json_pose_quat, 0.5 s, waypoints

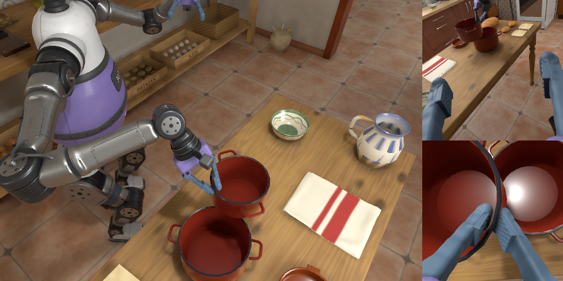R 469 -591 233, 44 -32 -84, -88 -33 -33, 3. L 453 60 377, -10 -97 -21, -99 9 5, 100. Camera 412 -1015 868, 8 67 -73, 99 -12 0
{"right": {"position": [0.469, -0.591, 0.233], "rotation": [0.004, -0.764, 0.579, -0.284], "gripper": 0.003}, "left": {"position": [0.453, 0.060, 0.377], "rotation": [0.477, 0.536, -0.564, 0.409], "gripper": 0.100}}

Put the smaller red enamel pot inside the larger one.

{"right": {"position": [0.390, -0.679, 0.219], "rotation": [-0.013, -0.734, 0.619, -0.281], "gripper": 0.000}, "left": {"rotation": [0.477, 0.535, -0.564, 0.409]}}
